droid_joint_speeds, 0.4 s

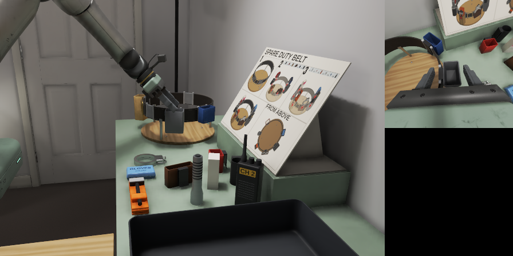R joints 1 34 36 105 -88 45 -73, 639 184 153, 68 -18 -71, -25 -97 0, 69. Torso joints 520. Camera 448 -888 434, 22 92 -32, 97 -23 2

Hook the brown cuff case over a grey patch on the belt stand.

[0.12, -0.18, 0.00, 0.04, 0.31, 0.09, -0.07, 0.37, 0.000]
